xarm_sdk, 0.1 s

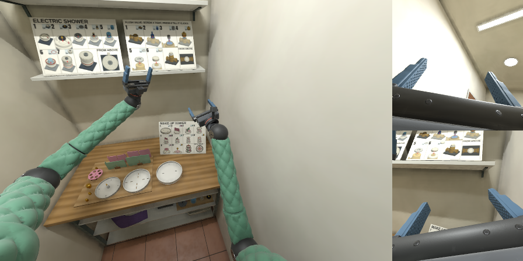R 816 48 1395, 85 48 24, 42 -87 26, 110. L 802 335 1579, -9 -47 88, -84 51 18, 110. Base. Camera 153 13 1715, 80 6 -59, 8 -100 0
right.set_servo_cartesian([815.7, 47.7, 1395.1, 47.9, -69.1, 159.6])
right.set_gripper_position(850)
left.set_servo_cartesian([801.8, 335.3, 1578.6, 11.9, -26.3, 53.6])
left.set_gripper_position(850)
base.move(0.0, 0.0, 0.0)

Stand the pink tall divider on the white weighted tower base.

right.set_servo_cartesian([815.8, 47.6, 1395.2, 48.0, -69.1, 159.5])
left.set_servo_cartesian([808.0, 339.4, 1523.9, 19.9, -34.1, 58.6])
base.move(0.0, 0.1, 0.0)
